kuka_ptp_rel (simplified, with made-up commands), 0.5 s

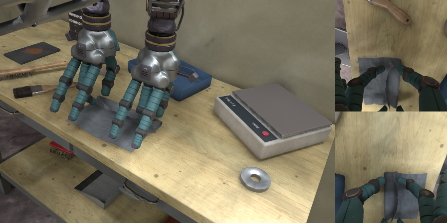R joints -3 76 29 65 -57 63 -151, 799 94 47, -1 -1 -100, -94 -34 1, 39, tips 0 -35 232, 37 162 209, 0 33 235, -37 163 207. L joints -23 64 -52 92 40 41 162, 723 296 50, -1 0 -100, 94 33 -1, 40, tips 0 36 232, 37 -160 210, 0 -33 234, -37 -162 209. Torso joints 252. Camera 271 -470 604, 59 57 -57, 74 -67 10

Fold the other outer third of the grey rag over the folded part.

R: PTP_REL {A1 -0.14, A2 0.36, A3 0.02, A4 -0.73, A5 0.07, A6 0.21, A7 -0.31}
R: GRIP(40.2)
L: PTP_REL {A1 0.04, A2 0.12, A3 -0.03, A4 -0.26, A5 -0.02, A6 0.16, A7 0.11}
L: GRIP(40.2)
